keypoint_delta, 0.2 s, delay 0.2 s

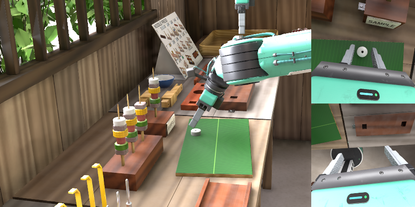R 299 299 1685, 0 100 0, 17 0 99, 110. L 97 546 1409, -48 87 14, 29 0 96, 44. Camera 608, -2 32 95, 100 6 0

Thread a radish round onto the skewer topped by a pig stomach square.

R500500500 L500512500500500501500500501
